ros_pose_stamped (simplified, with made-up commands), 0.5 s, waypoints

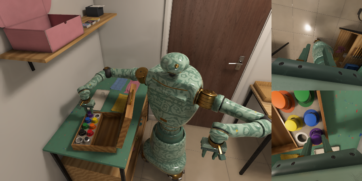R 468 -497 870, -1 -1 -100, 51 -86 0, 31. L 344 369 947, 0 0 -100, 37 -93 0, 41. Base. Camera 944 355 1750, -63 -50 -60, -61 79 -2
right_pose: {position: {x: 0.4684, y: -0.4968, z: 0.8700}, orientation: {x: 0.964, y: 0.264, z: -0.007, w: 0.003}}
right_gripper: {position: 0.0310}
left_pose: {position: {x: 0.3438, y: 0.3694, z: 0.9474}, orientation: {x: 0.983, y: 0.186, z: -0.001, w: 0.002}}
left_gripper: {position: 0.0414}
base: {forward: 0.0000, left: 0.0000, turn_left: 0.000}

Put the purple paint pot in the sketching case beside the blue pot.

right_pose: {position: {x: 0.4682, y: -0.4964, z: 0.8604}, orientation: {x: 0.965, y: 0.264, z: -0.007, w: 0.003}}
right_gripper: {position: 0.0010}
left_pose: {position: {x: 0.3439, y: 0.3694, z: 0.9474}, orientation: {x: 0.983, y: 0.186, z: -0.001, w: 0.002}}
